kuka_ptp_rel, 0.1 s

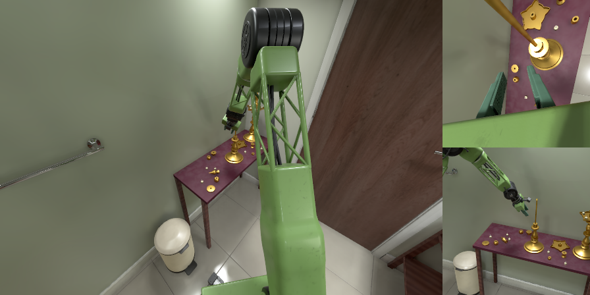R joints 1 33 107 21 5 15, 950 -9 976, 58 2 -81, -47 -81 -35, 41. Torso joints 566. Base. Head -9 35. Camera 27 182 1504, 81 -12 -58, -15 -99 0

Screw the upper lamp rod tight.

PTP_REL {A1 -0.27, A2 0.52, A3 1.04, A4 7.81, A5 -3.68, A6 -9.40}
